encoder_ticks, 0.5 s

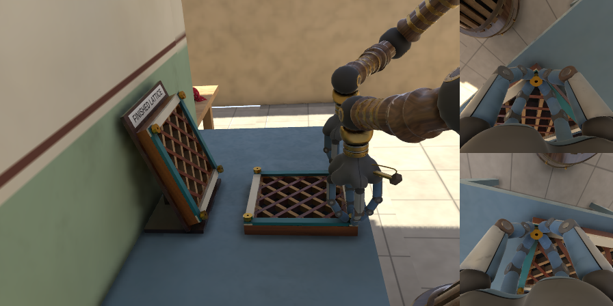R joints 55 49 -110 113 45 -91 8, 503 -126 59, 0 0 -100, 55 84 0, 19, tips 0 -19 179, 19 0 178, 1 20 178, -19 1 179. L joints 47 70 -122 114 57 -72 -7, 507 152 59, 0 0 -100, -9 100 0, 18, tips 0 19 179, 20 0 178, 0 -19 179, -19 0 179. Torso joints 510. Base. Camera 636 1146 713, 16 -89 -42, -99 -13 -9
2678,2600,799,3334,2559,1007,2136,19,0,-19,179,19,0,178,1,20,178,-19,1,179,2588,2841,664,3341,2694,1232,1964,18,0,19,179,20,0,178,0,-19,179,-19,0,179,510,0,0,2048

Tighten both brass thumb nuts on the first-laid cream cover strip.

2762,2413,879,3337,2412,877,2673,4,0,-8,173,6,-1,171,-1,7,171,-4,-1,171,2494,2968,576,3340,2756,1373,1352,4,0,8,173,5,0,170,0,-2,170,-3,0,171,510,0,0,2048
